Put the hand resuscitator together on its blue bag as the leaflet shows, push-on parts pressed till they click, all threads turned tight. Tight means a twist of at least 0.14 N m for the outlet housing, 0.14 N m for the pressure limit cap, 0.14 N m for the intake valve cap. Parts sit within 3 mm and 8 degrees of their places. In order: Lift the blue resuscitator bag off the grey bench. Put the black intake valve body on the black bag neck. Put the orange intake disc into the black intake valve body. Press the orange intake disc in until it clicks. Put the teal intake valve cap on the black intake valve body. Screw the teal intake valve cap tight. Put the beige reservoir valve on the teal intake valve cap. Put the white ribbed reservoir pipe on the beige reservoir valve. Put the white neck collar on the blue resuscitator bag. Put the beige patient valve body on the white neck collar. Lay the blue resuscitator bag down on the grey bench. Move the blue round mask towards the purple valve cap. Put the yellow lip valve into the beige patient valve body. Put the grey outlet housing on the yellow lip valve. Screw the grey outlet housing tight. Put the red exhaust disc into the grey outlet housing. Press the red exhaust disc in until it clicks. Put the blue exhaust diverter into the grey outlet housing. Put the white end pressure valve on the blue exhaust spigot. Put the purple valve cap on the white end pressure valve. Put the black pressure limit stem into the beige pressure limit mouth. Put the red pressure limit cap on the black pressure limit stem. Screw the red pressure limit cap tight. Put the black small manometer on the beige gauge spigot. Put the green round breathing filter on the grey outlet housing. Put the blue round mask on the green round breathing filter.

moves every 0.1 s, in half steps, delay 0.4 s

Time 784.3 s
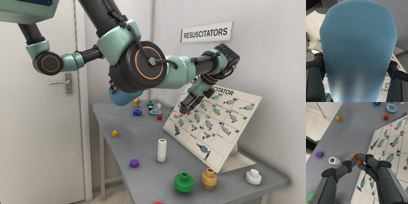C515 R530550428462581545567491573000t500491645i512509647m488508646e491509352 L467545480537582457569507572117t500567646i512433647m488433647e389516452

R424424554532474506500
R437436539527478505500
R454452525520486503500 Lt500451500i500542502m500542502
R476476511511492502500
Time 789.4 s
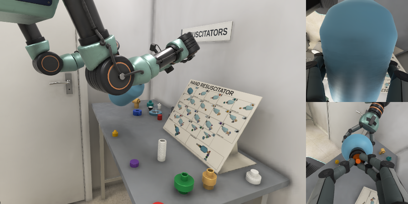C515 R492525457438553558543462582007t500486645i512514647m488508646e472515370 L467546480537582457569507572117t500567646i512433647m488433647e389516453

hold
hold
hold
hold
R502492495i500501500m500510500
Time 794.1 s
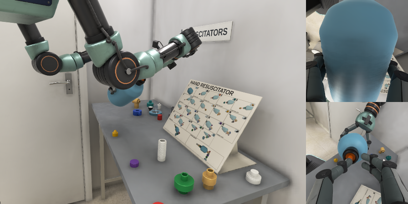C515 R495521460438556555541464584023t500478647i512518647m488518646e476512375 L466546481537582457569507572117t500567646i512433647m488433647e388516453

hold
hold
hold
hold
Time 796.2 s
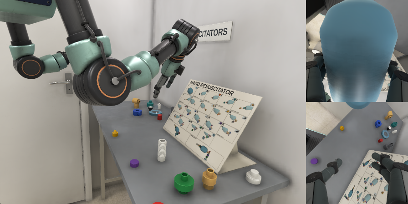C515 R510536431482585550547463580068t500457646i512542647m488542646e471517347 L448544477539582458567506574117t500567646i512433647m488433647e368519451

R508486468493506479500 L484494491
R502494489
hold
L499498498500502500500
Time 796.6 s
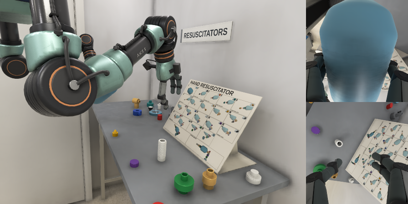C515 R517537410526589536543456578068t500457646i512542647m488542646e459517330 L437541471538582457568507573117t500567646i512433647m488433647e356519450

hold
hold
hold
hold
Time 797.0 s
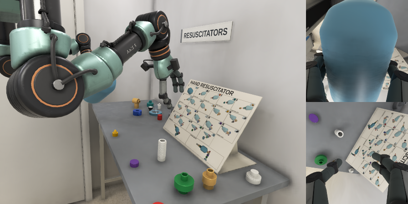C515 R518535406535588533541454579068t500457646i512542647m488542646e455517328 L435541470538582457568507573117t500567646i512433647m488433647e353518450

L500498500
hold
hold
R497498499
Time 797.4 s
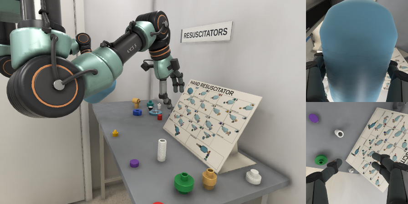C515 R518535405535588533541454579068t500457646i512542647m488542646e455517328 L435541470537582457569507572117t500567646i512433647m488433647e353518450

hold
hold
B501500502
B505501509
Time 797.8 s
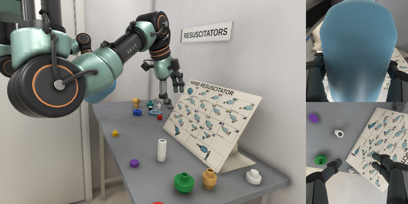C515 R518535406535588533541454579068t500457646i512542647m488542646e455517328 L435541470537582457569507572117t500567646i512433647m488433647e354518450

B511502520
B517503532
B523503542
B528504551
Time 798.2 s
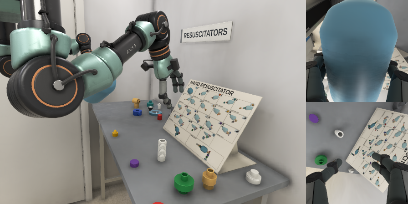C515 R518535406535588533541454579068t500457646i512542647m488542646e455517328 L435541470537582457568507573117t500567646i512433647m488433647e353518450

B533506561
B536507568
B538508573
R496498499 B542509580
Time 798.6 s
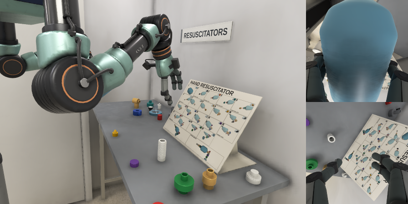C515 R519535420532588536535454582068t500457646i512542647m488542646e463517338 L432541478541582460562507578117t500567646i512433647m488433647e352518451

B544509582
B544509583
B545510585
B544510584
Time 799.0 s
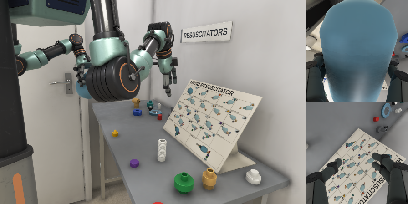C515 R519535455525588541519454587068t500457646i512542647m488542646e479517364 L422541495547582468547507588117t500567646i512433647m488433647e348518454

B543509581
B541508578
B537507570
B533507564
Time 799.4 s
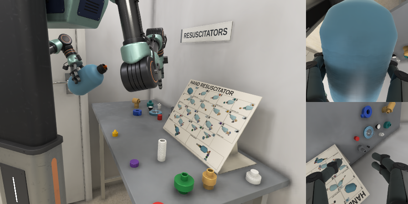C515 R508535498514588545498454589068t500457646i512542647m488542646e491517400 L405541514553582480525507597117t500567646i512433647m488433647e342518457

B529506556
B525504547
B520503537
B514502527
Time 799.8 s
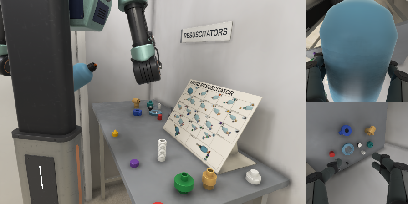C515 R489535535504588547478455586068t500457646i512542647m488542646e494517435 L384541528557582492503507600117t500567646i512433647m488433647e337518458

B508501515
hold
hold
hold
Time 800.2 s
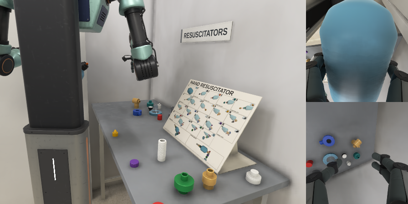C515 R473535555497588548466454582068t500457646i512542647m488542646e492517457 L370541533557582501489507599117t500567646i512433647m488433647e333518457

hold
hold
hold
hold
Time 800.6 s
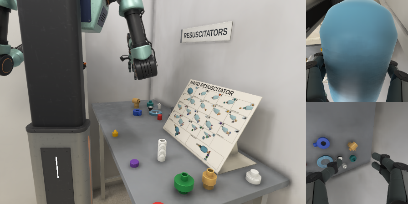C515 R469535559496588547464454581068t500457646i512542647m488542646e491517461 L368541534557582502486507599117t500567646i512433647m488433647e332518457

hold
hold
hold
R510518516496500499500
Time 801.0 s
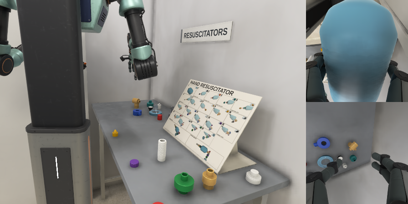C515 R470535559496588547464454581068t500457646i512542647m488542646e491517461 L368541534557582502486507599117t500567646i512433647m488433647e332518458

R520542538490502497500
R531564559487502494500
R539576569483502493500
R547580573481502494500
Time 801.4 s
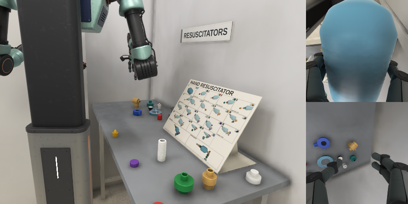C515 R470535558496588548464454581068t500457646i512542647m488542646e491517461 L368541534557582502486507599117t500567646i512433647m488433647e332518457

R551580571479504495500
R552576564478504497500
R554576564476504498500
R554572557476504498500
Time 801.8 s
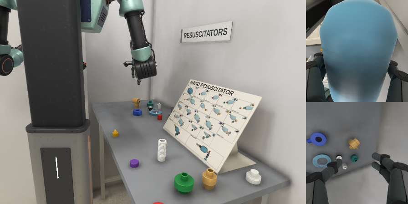C515 R475547569499592539464463585068t500457646i512542647m488542646e491517472 L368541534557582502486507599117t500567646i512433647m488433647e332518458

R551566550477506500500
R548558540475506502500
R544550529476504504500
R531534517480504505500
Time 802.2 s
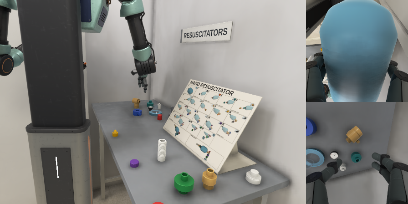C515 R486564583502597524465478591068t500457646i512542647m488542646e490515490 L368541534557582502486507599117t500567646i512433647m488433647e332518457

R521520505486502503500
R510508499
R502502495498500501500
hold
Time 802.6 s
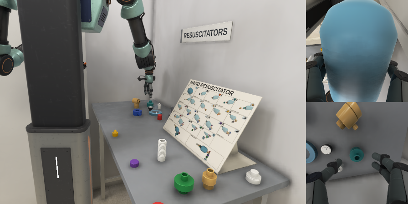C515 R496576592501600507468494595068t500457646i512542647m488542646e489507509 L368541534557582502486507599117t500567646i512433647m488433647e332518457

hold
R500508500
R499522503499502498500
R498532501
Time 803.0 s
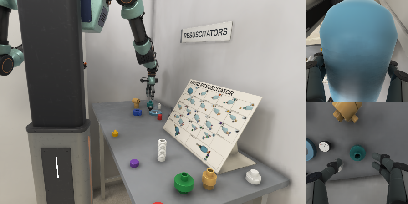C515 R498579593500600500469500595068t500457646i512542647m488542646e489503516 L368541534557582502486507599117t500567646i512433647m488433647e332518457

R497534499
R499536496
R499536498
R501530497
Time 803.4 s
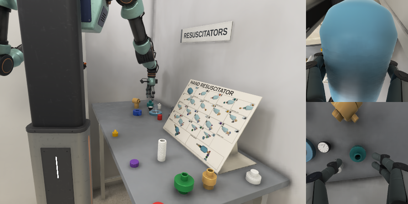C515 R498582593500600500470500595068t500457646i512542647m488542646e488502517 L368541534557582502486507599117t500567646i512433647m488433647e332518457

R501520497
R499510498
hold
hold
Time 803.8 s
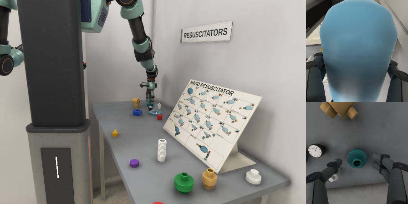C515 R498590594500600499470501595068t500457646i512542647m488542646e486500521 L368541534557582502486507599117t500567646i512433647m488433647e332518457

hold
hold
hold
R501494496
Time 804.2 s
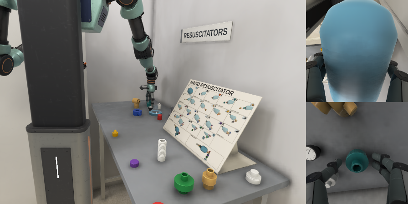C515 R498593594500600499470501595068t500457646i512542647m488542646e485497524 L368541534557582502486507599117t500567646i512433647m488433647e332518457

hold
hold
hold
Rt500504500i500496500m500496500
Rt500512500i500488500m500488500
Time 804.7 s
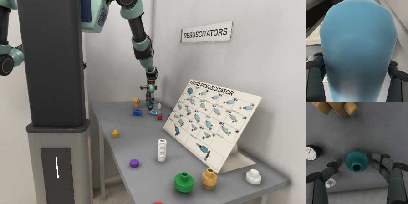C515 R498592594500600500470501595068t500457646i512542647m488542646e485498524 L368541534557582502486507599117t500567646i512433647m488433647e332518457

Ri500488500m500488500
Rt500504500i500498500m500497500
Rt500512497i500491498m500491498
Rt500504500i500496500m500497500
Rt500512497i500491498m500492499
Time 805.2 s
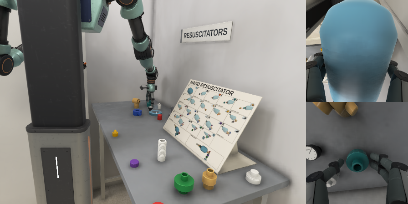C515 R498593594500600500470501595055t500464646i512535647m488536647e485498524 L368541534557582502486507599117t500567646i512433647m488433647e332518457

Rt500526490i500479494m500480495
Rt500540480i500468488m500469489
Rt500535484i500471490m500472490
Rt500533486m500472491
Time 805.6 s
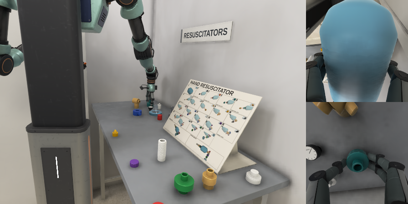C515 R498593594500600500470501595044t500469646i512531647m488530646e485498524 L368541534557582502486507599117t500567646i512433647m488433647e332518457

Rt500530488i500473492m500474492
Rt500528489i500475492m500475492
R499494496t500527490i500476493m500477493
R499484498t500526490i500477493
R499470498t500526491m500478494
R497446497502498499500
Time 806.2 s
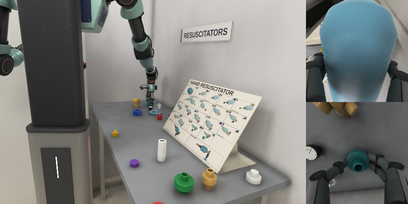C515 R498593594500600500470501595040t500472644i512530646m488529646e485498524 L368541534557582502486507599117t500567646i512433647m488433647e332518457

R490430491504496499500
R478430480508490497500
R463442468512486498500t500525491i500478494m500479494
R448450455514484497500
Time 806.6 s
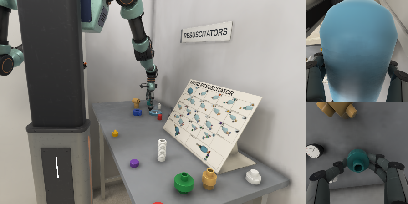C515 R498589594500600500470500595041t500472644i512530646m488529646e486500522 L368541534557582502486507599117t500567646i512433647m488433647e332518457

R439452441516482498500i500479494
R436450432518482498500
R436442421519482500500
R435432413520482502500t500524492
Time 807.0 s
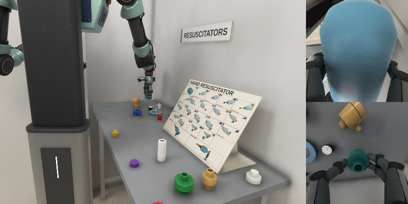C515 R493576590502600507463495593041t500472645i512530646m488529646e488508509 L368541534557582502486507599117t500567646i512433647m488433647e332518457

R441422404520484502500
R449422410518488502500
R463438430514492504500
R477456453510494503500
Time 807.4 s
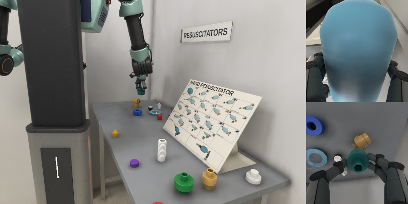C515 R480565576501598519452484586041t500472645i512530646m488529646e487516488 L368541534557582502486507599117t500567646i512433647m488433647e332518457

R491480480
R498494494
hold
hold
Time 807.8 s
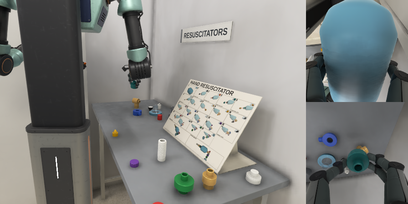C515 R471551559498595531445473579041t500472645i512530646m488529646e485519468 L368541534557582502486507599117t500567646i512433647m488433647e332518457

hold
hold
B496499496
B487496487
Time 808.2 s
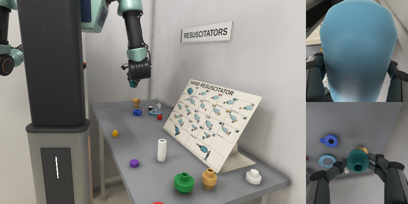C515 R470550558497595532445472579041t500472645i512530646m488529646e485519465 L368541534557582502486507599117t500567646i512433647m488433647e332518458

B474492475
B463489464
B452487454
B445485447
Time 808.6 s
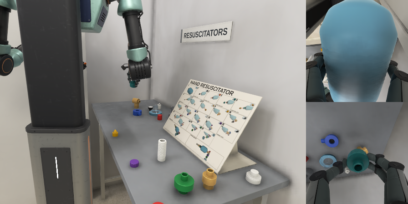C515 R471550557498595531445472579041t500472645i512530646m488529646e485519465 L368541534557582502487507599117t500567646i512433647m488433647e333518457

B439484441
B435483437
B433483435
B433483435
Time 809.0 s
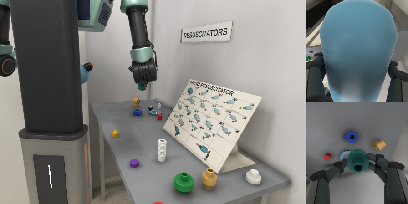C515 R488550534501595531454472585041t500472645i512530646m488529646e491518443 L384541522557582495498507600117t500567646i512433647m488433647e338518451

B436484437
B440485442
B447486448
R497498503 B456488456
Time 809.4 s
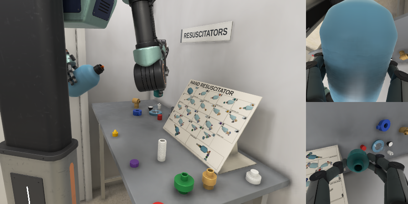C515 R511550492507595531470472591041t500472645i512530646m488529646e498519404 L406541499555582485516507599117t500567646i512433647m488433647e348518438

B466490466
B477493477
B489496489
hold
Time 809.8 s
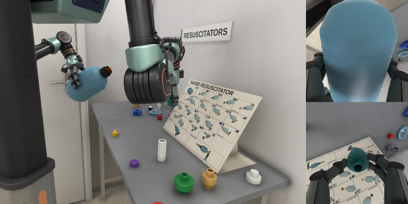C515 R524550451511595530486472595041t500472645i512530646m488529646e497519365 L422540475552582477531507595117t500567646i512433647m488433647e355518424

hold
hold
hold
hold
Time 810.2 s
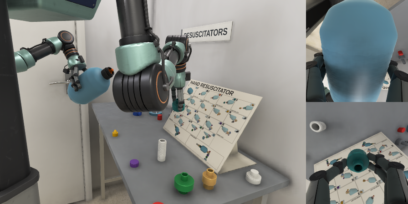C515 R527549436513595529491472595041t500472645i512530646m488529646e494519349 L426540466551582474537507593117t500567646i512433647m488433647e358518418

hold
hold
hold
hold
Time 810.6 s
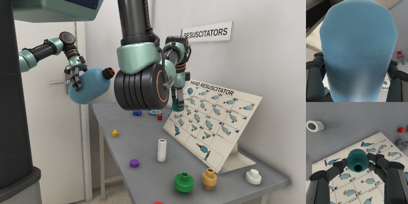C515 R527550438513595529491472596041t500472645i512530646m488529646e494519349 L426541468551582473537507593117t500567646i512433647m488433647e358518418

R488492519503482501500 L505500507
R475484538505460502500 L508502512500498500500
R466474559508440504500 L513504519
R459468572511428502500 L517506524502498499500
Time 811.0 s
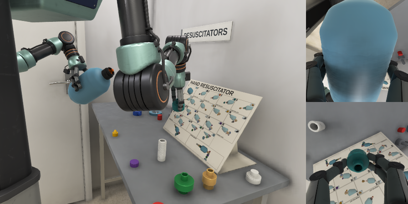C515 R527550437513595529491472596041t500472645i512530646m488529646e494519349 L426541467551582474537507593117t500567646i512433647m488433647e358518418

R455460577518422502500 L520506527502498499500
R453454576522420501500 L522506526
R453448572527422497500 L521504524500498500500
R452444568530422494500t500523493i500480495m500480494 L523504524
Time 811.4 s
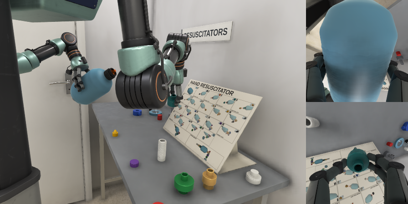C515 R522546446502594535463468587041t500472645i512530646m488529646e494519355 L428542470551582474536507593117t500567646i512433647m488433647e361519419

R452440562532426493500 L523504522502498499500
R453436559535428492500 L523502522
R453432555537428491500 L524502521
R452430551539430490500t500523493i500481495m500482495 L526502520
